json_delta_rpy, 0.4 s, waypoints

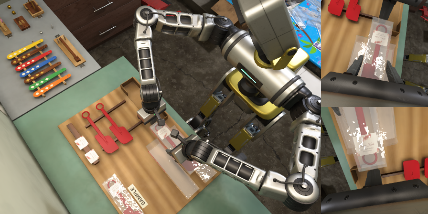R 437 -135 72, 0 12 -99, 100 5 0, 0. L 430 5 90, 2 -50 -87, -100 -4 0, 62. Base. Camera 713 214 1065, -31 -35 -88, -80 60 4

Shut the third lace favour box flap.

{"right": {"position": {"x": 45.5, "y": -59.3, "z": 4.5}, "rotation": {"roll": 6.5, "pitch": -4.2, "yaw": 1.2}}, "left": {"position": {"x": -2.6, "y": -20.0, "z": -1.8}, "rotation": {"roll": 0.0, "pitch": -0.3, "yaw": -0.8}, "grip": 0.51}, "base": {"forward": 0.0, "left": -0.1, "turn_left": 0.0}}
